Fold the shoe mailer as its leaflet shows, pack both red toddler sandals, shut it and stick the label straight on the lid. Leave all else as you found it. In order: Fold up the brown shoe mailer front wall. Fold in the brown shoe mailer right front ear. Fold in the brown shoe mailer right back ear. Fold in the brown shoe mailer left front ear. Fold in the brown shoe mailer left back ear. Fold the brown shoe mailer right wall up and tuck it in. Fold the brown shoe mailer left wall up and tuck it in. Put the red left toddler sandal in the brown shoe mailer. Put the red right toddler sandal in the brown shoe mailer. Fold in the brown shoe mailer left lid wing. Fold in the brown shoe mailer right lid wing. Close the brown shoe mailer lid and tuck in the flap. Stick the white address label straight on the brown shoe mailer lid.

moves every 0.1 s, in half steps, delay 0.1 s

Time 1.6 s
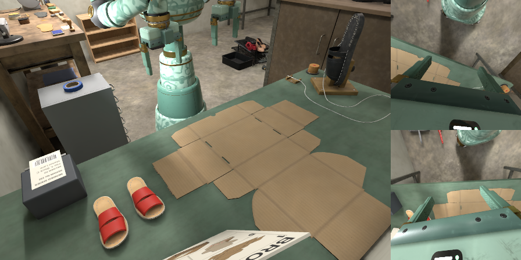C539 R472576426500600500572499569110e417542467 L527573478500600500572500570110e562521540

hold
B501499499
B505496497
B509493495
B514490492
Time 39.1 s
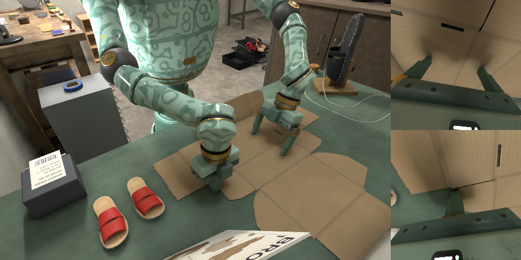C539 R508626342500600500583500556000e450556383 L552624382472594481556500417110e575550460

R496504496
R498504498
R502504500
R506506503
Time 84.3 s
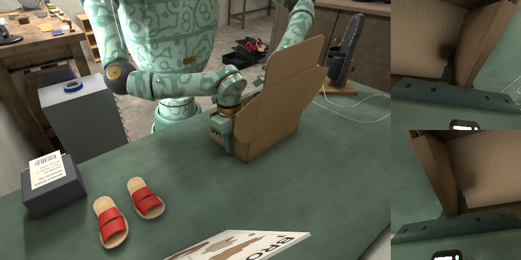C539 R523623377508599489580500560009e447567391 L571623409516599495580490560018e590540471

L504526500
R498512500498498502527 L504522500498500498514
R496506500 L500508498493500505500
R496500500 L498494498491500511500
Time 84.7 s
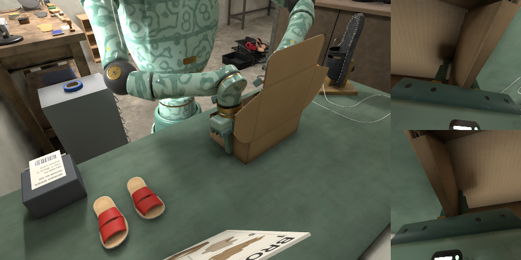C539 R523624376508599489580501561027e447567391 L571624409515599495580491559036e590541471

R496498498 L500490498491500509500
R498498498 L498492498493500505500
R498498500
hold
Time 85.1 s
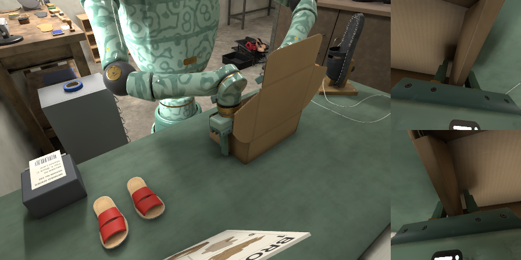C539 R522623376507599488579502561036e446567391 L570622408509599489580499560036e592540475

R500500502500500500500
hold
hold
hold
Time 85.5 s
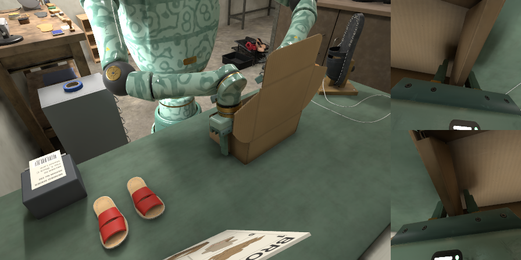C539 R522623376507599488579502561036e446567391 L570622408509599489580500560036e592540475

L500502502
R500500502
hold
R498500502
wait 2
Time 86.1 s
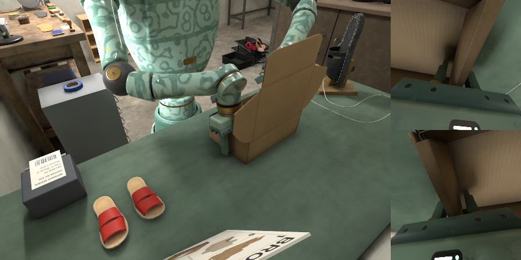C539 R522623376507599488579502561036e446567391 L570622408509599489580500560036e592540475

R500450502 L500452500e512468501
R500402500 L500404502e524440505
R498384498 L502386502
R489390495502500500534 L504392502498506500515
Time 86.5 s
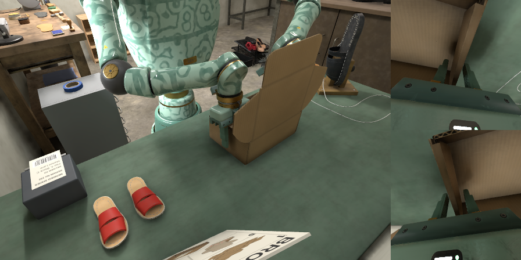C539 R522612376507599488579502561036e446564388 L570612408509599489580500560036e595534476

R461418475504502502500 L513416506492526503500
R429450455507502505500e443472469 L525444513485544504500
R410476447509502505500e426484477 L528466515481552504500
R402494442509504505500e419488485 L528482515479554504500
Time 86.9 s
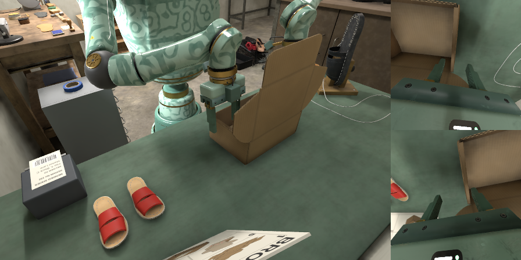C539 R514595371506599491580501560070e440556380 L573593410504598481590505544051e601525484

R400502440509504505500e421488491 L528490517479554504500
R400502442509502507500e426486495 L528488517479556504500
R400504444507502505500e428488500 L528488519479556504500
R399510448505504505500e429492506 L528490519479554504500
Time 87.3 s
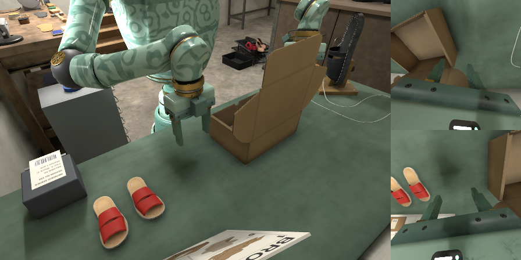C539 R492595358502600497581500559070e422553378 L580590413491594467599510503051e605527500

R399518452 L528490519477556503500
R398524456 L528488519477556503500
R396528458500502500500 L528488521479556504500
R406526461500504500500 L528488521479554504500
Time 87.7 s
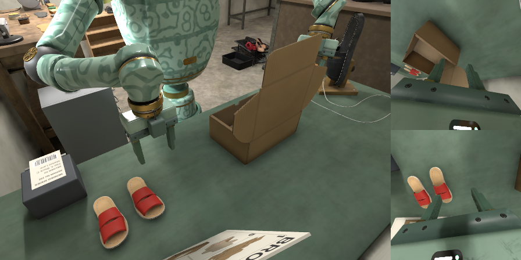C539 R470598347500600500582500557070e406552380 L586588418473587459591510460051e606529511

R442516475 L531488514479554504500
R481504494 L536488502480552502500
L540488470486538500500
L537486442492520501500
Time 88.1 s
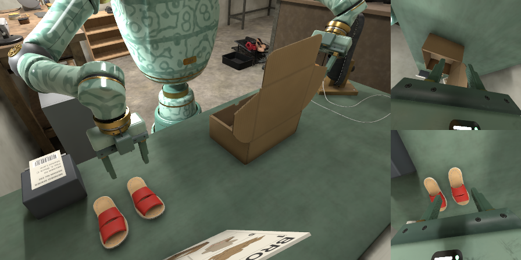C539 R457602342500600500583500556070e398551383 L593585421455580461568503427051e605531512

L524488448498508500500
L511494473
L505498493500500498500
hold
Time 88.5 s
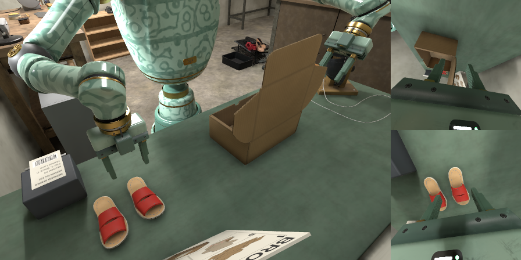C539 R457602341500600500583500556070e398551383 L599583411450579463560501420051e604532500

R500500500
hold
R500506500
R502540504500498500500
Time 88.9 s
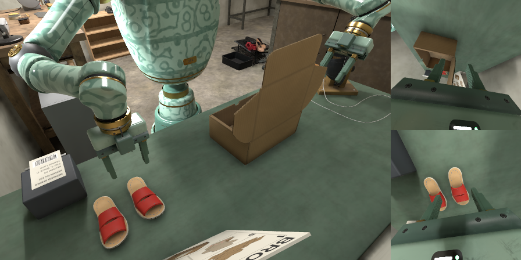C539 R457602341500600500583500556070e398551383 L599583411451579463560500420051e604532499

R503578506e516542520
R502594504e519548524
R500590502e520542522
R500564502
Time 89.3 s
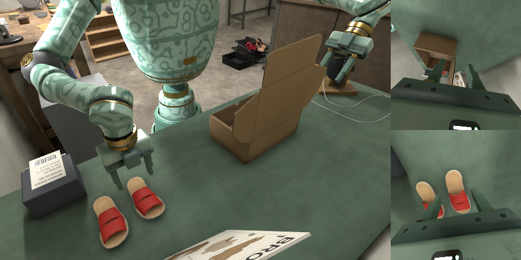C539 R458616342500600501582500557070e401558387 L599583411451579463560500420051e604532500

R500536500
R500514500 L500498500
hold
hold
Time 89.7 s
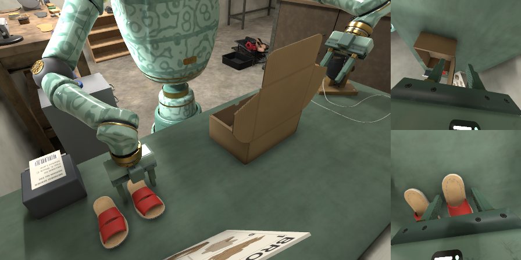C539 R458626342500600500583500556070e403562389 L599583411451579463560500420051e604532499

R500500500500498500460
R500500500500498500460
R500500500500500500460
R500500502500500500490
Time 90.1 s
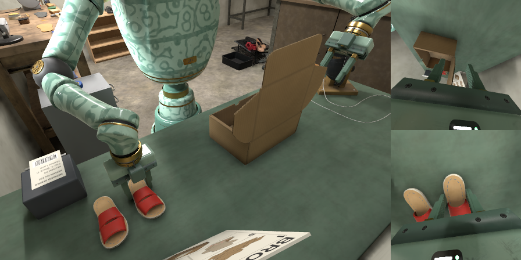C539 R458626342500600500582500557045e403562389 L599583411451579463560500420051e604532499

R498496500500500500490
R498476500500500500490
R500450500500502500490
R504422502500500500490
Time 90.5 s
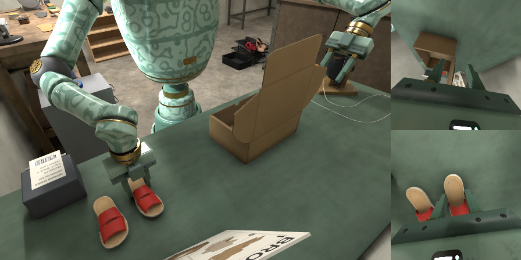C539 R458622342500600500582499557041e402561388 L599583411451579463560500420051e604532499

R507406507500500500500
R507424507
R509458507
R505482505
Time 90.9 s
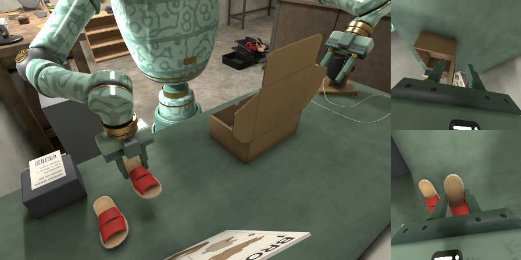C539 R459606343500600500582500557041e399554385 L599583411451579463560500420051e604532499

R502494502
hold
hold
R537486530498508500500
R573474561498518500500
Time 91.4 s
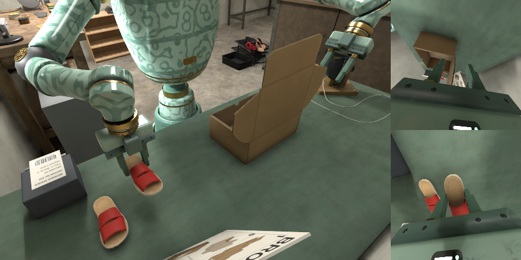C539 R460605344500600500582500557041e400553384 L599583411451579463560500420051e604532499

R588470573500522500500
R588470571502522500500e556504482
R586472570502522500500
R586474570500520500500
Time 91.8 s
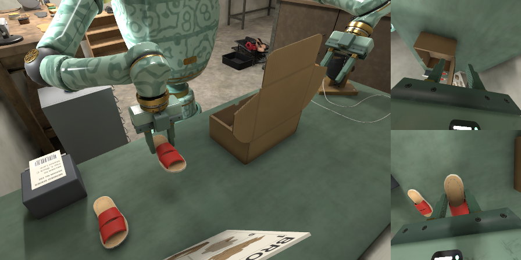C539 R477599358500600500590500544041e409553381 L599583411451579463560500420051e604532499

R589478569500518498500
R591484567500516498500e581500493
R593494565500514498500e588506502
R595502565500510500500e594506509
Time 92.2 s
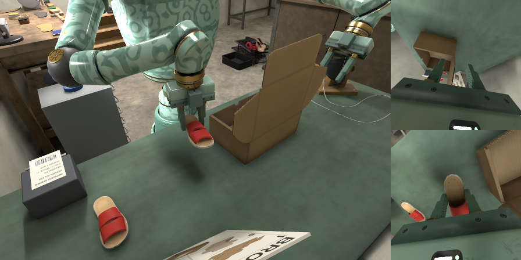C539 R497595373500600500595500531041e425552377 L599583411451579463560500420051e604532499

R593504563500510500500e595506515
R595502563500510498500e594504521
R595504563500508498500e593502529
R595504563500508498500e594500537
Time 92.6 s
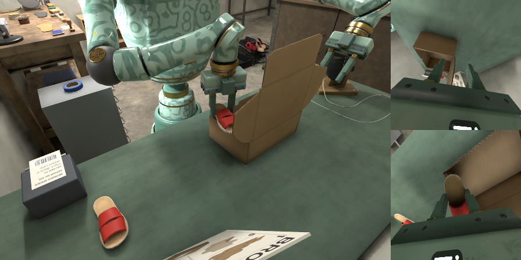C539 R518595387499600500597501523041e447553381 L599583411451579463560500420051e604532499

R593504563500510498500e591498545
R594502561498510498500e591496551
R588502559498508498500
R578504553500506498500
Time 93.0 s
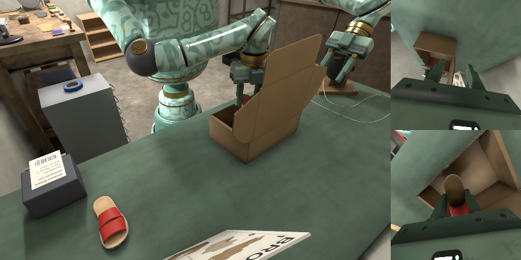C539 R539596401499600500599501516041e468552390 L599583411451579463560500420051e604532499

R552502534500504498500
R524500517
R507500505500502498500
hold
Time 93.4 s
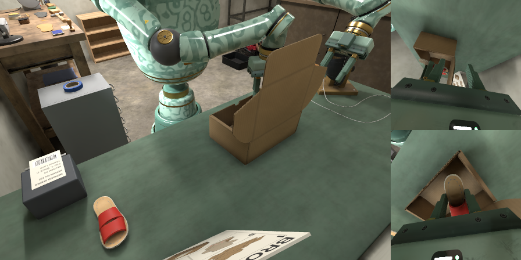C539 R551597409499600500599501513041e480550399 L600583411451579463560500420051e604532499

hold
R498532500
R498564500
R498576500
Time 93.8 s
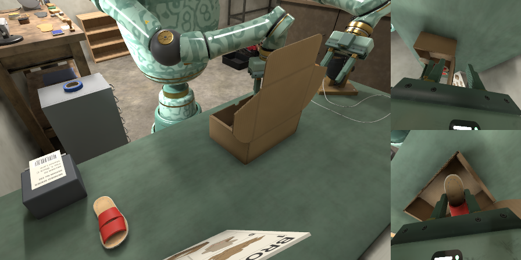C539 R551600410500600500599500512041e479551400 L599583411451579463560500420051e604532499

R498576500
R498576500
R498572500
R500552500
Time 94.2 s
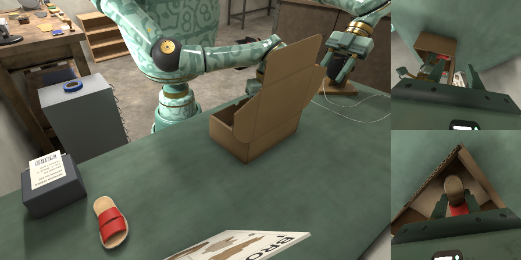C539 R551617410499600500599501512041e479558405 L599583411451579463560500420051e604532499

R500530500500500498511
R498512500
hold
R498504500
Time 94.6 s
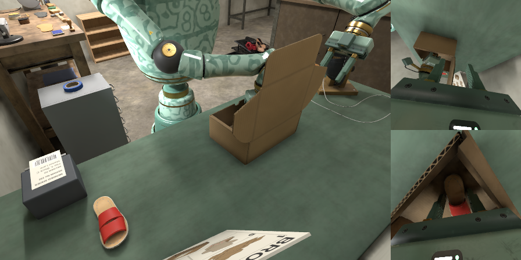C539 R551624409501600501599499512052e479560407 L599583411451579463560500420051e604532499

R498496500
R498454500
R498406500
R496384498
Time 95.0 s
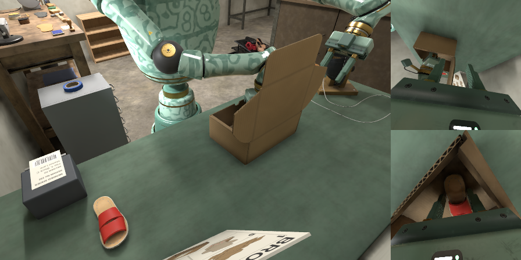C539 R551620410501600501599499512052e478559406 L599583411451579463560500420051e604532499

R489388493500498502518
R462416467500492502500
R434446444500488502500
R416472430500486500500
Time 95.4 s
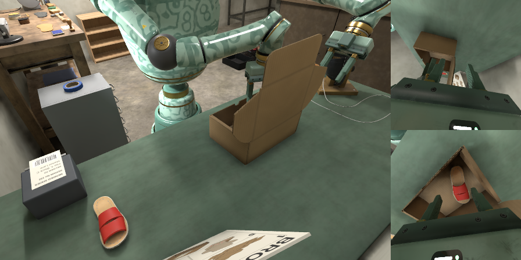C539 R547599406500600500599500515070e475553397 L600583411451579463560500420051e604532499

R410490427500486500500
R408498427502486502500
R408498427502486502500e412506464
R408498425500484502500e410508473
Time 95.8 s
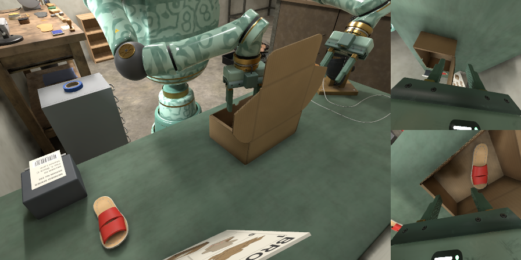C539 R529595391501600500597499525070e457553384 L599583411451579463560500420051e604532499

R406498425500484502500e412504478
R408498425500486502500e414500482
R408498427500486502500e417498488
R410498427500486500500
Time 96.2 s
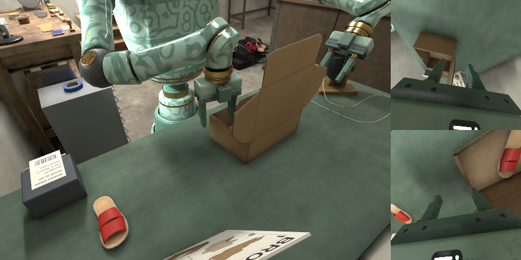C539 R509595374500600500593500536070e437554379 L599583411451579463560500420051e604532499

R408498427500486500500
R410498427500486502500
R410498427500484502500e439494503
R410500427500484500500e443498507
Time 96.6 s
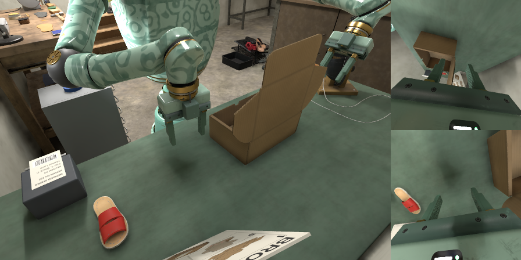C539 R489595358500600500589500546070e420553378 L599583411451579463560500420051e604532499

R410500427500486500500e449494508
R407502431500488500500e453492509
R405508437500490502500e454494511
R402516444
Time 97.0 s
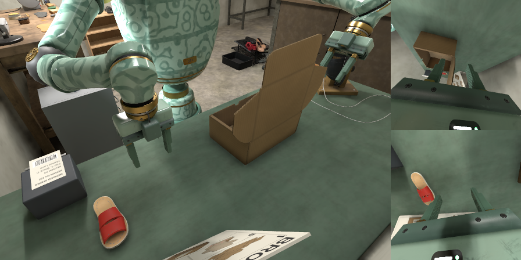C539 R469595341501600501583499556070e408552380 L599583411451579463560500420051e604532499

R401522450498500500500
R404524457
R416524464
R444516477500502502500
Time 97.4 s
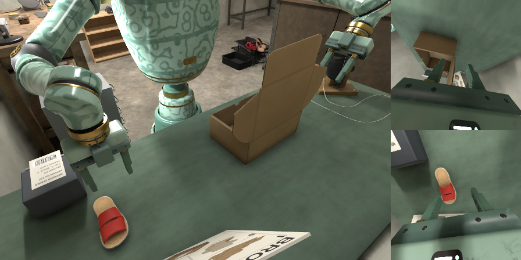C539 R448600330501600500582499557070e398550383 L599583411451579463560500420051e604532499

R473506489
R490500497
R498500500
hold
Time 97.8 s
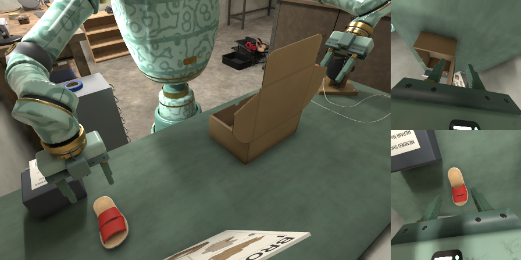C539 R439602326500600501583500556070e396550384 L599583411451579463560500420051e604532499

hold
R502540504500496500500
R501580506500492500500
R500594504500492500500
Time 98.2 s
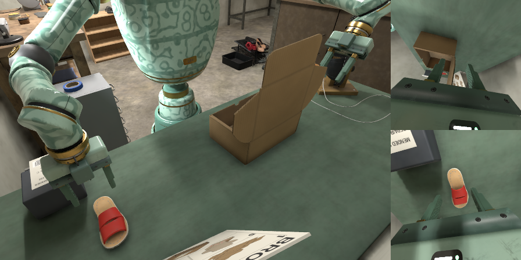C539 R440609327500600501581500558070e397551384 L599583411451579463560500420051e604532499

R500588502
R502564502498498500500
R500536502
R498514502
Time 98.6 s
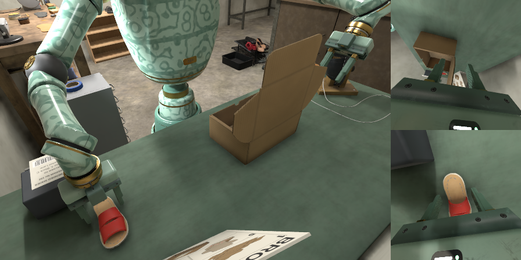C539 R440625327500600500580500561070e401558387 L599583411451579463560500420051e604532499

hold
hold
R500500500500500500460
R500500500500500500460
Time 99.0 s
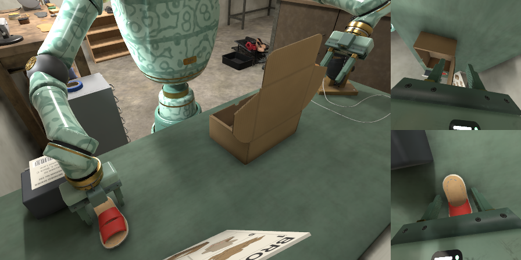C539 R440626327500600500580500561070e401559387 L599583411451579463560500420051e604532499

R500498500500500500460
R500498500500500500490
R500494500500500500490
R500476502500500500490
